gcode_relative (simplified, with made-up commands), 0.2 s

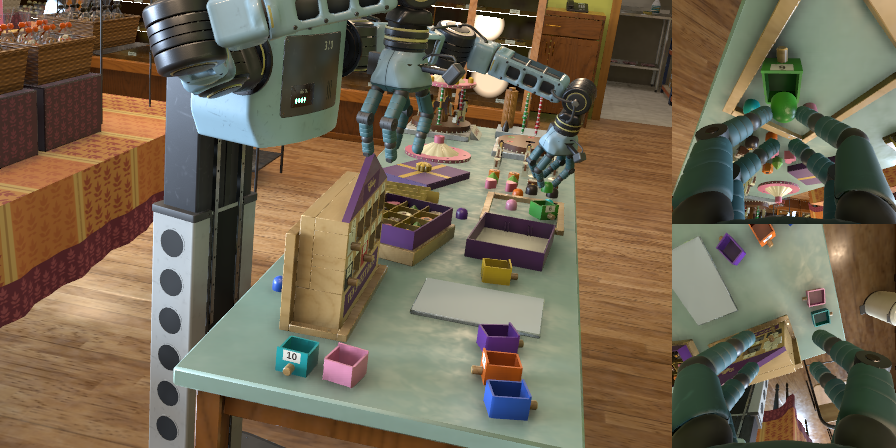R 421 -279 317, 0 0 -100, -10 -100 0, 54, tips 19 -35 131, 19 35 131, -19 35 131, -19 -35 131. L 415 606 93, -26 22 -94, -63 -77 0, 20, tips 19 18 131, 19 -18 131, -19 -12 129, -19 12 129. Base. Camera 904 -1339 582, -44 84 -32, 87 49 9

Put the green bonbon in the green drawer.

T1 G91 G1 X1.8 Y0.4 Z-0.6 A0.0 B0.0 C0.0 S53.9
T2 G91 G1 X1.5 Y0.4 Z-0.9 A0.0 B0.0 C0.0 S5.1
